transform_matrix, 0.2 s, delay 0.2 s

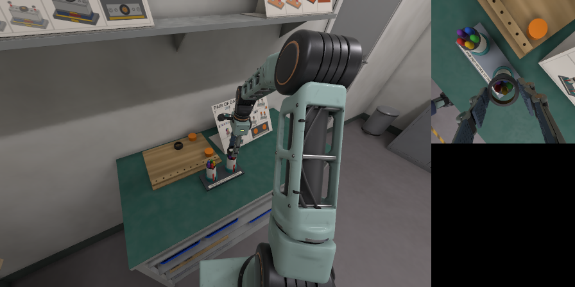R 551 4 173, 0 10 -100, 100 5 1, 55. Base. Camera 2 129 736, 72 -5 -69, -7 -100 0
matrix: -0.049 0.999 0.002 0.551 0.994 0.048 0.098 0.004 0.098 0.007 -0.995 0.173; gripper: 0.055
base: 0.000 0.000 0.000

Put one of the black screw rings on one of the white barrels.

matrix: -0.048 0.999 0.002 0.550 0.994 0.047 0.098 0.005 0.098 0.007 -0.995 0.164; gripper: 0.046
